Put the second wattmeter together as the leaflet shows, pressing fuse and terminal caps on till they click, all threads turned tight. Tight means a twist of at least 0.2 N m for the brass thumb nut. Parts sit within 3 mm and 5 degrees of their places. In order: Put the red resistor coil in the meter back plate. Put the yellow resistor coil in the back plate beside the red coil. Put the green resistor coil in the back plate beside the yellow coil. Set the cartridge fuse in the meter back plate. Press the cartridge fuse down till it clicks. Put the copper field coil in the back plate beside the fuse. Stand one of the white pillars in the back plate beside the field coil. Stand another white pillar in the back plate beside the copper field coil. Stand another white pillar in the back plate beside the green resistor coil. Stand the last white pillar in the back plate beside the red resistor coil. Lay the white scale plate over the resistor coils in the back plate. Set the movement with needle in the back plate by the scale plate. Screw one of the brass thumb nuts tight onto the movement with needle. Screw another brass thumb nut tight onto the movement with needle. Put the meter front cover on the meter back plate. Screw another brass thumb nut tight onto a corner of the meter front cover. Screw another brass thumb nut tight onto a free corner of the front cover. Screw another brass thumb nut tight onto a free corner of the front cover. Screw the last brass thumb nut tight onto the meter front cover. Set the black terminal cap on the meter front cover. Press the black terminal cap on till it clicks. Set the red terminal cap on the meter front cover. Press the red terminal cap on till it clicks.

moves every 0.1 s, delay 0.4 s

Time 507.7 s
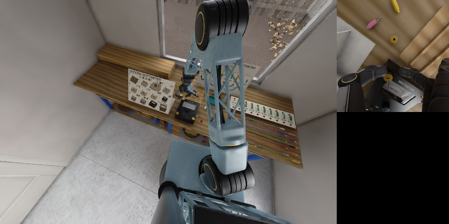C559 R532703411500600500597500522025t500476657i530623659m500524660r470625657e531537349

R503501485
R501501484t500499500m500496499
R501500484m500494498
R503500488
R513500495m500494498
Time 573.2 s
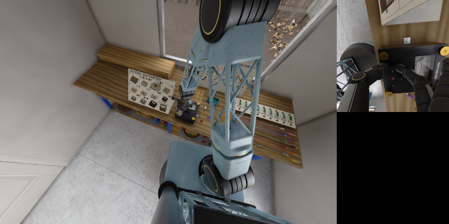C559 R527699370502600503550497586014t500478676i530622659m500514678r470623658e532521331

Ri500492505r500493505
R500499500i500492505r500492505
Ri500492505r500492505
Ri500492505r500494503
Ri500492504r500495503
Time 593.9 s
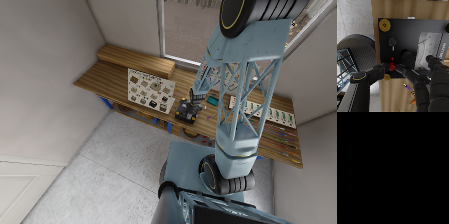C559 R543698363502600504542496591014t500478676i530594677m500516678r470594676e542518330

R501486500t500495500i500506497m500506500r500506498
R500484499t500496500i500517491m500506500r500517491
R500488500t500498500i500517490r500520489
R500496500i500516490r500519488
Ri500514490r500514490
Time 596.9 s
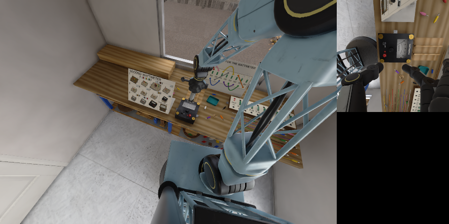C559 R542656376500600500542499591049t500463676i530624657m500535678r470623658e547502298

hold
hold
hold
hold
hold
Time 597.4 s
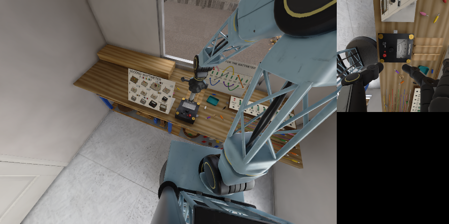C559 R542656376500600501542499591049t500463676i530624657m500535678r470623658e547502298

done
